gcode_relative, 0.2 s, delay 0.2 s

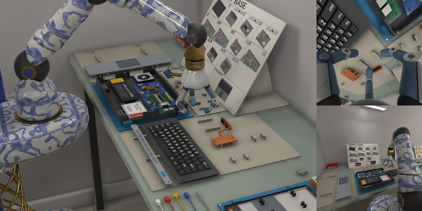R 520 -258 44, 2 1 -100, 95 31 2, 57, tips 0 -36 137, 31 19 138, -31 18 137. Base. Camera -69 -1615 832, 29 84 -46, 94 -34 -3

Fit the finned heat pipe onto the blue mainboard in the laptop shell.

G91 G1 X8.6 Y-43.9 Z0.0 A0.0 B-0.2 C-10.8 S56.5
